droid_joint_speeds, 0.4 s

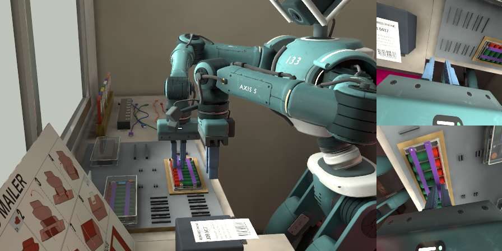R joints 100 7 -105 91 -80 76 -8, 420 39 56, 0 0 -100, 100 0 0, 9. L joints 100 70 -90 122 97 -96 52, 370 292 133, 0 0 -100, 0 -100 0, 24. Torso joints 361. Base. Camera 517 1170 485, -10 -96 -27, -99 11 0

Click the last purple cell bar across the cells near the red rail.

[-0.04, -0.01, -0.03, -0.02, -0.03, -0.03, 0.00, 1.00, 0.00, 0.00, 0.00, 0.00, 0.00, 0.00, 0.00, 0.78, 0.000, 0.000, 0.000, 0.000]
